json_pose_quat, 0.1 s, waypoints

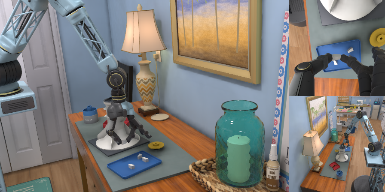R 467 -441 884, 1 0 -100, 99 -11 1, 20, tips 0 -24 175, 30 103 173, 0 19 177, -30 107 171. Camera -22 -1596 1414, 45 85 -26, 87 -49 -8
{"arm": {"position": [0.467, -0.441, 0.884], "rotation": [0.003, 0.746, 0.666, 0.001], "gripper": 0.020, "thumb": [0.000, -0.024, 0.175], "index": [0.030, 0.103, 0.173], "middle": [0.000, 0.019, 0.177], "ring": [-0.030, 0.107, 0.171]}}

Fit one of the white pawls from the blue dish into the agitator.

{"arm": {"position": [0.481, -0.406, 0.935], "rotation": [0.000, 0.750, 0.661, 0.000], "gripper": 0.006, "thumb": [0.000, -0.013, 0.172], "index": [0.030, 0.101, 0.174], "middle": [0.000, 0.004, 0.172], "ring": [-0.030, 0.108, 0.171]}}
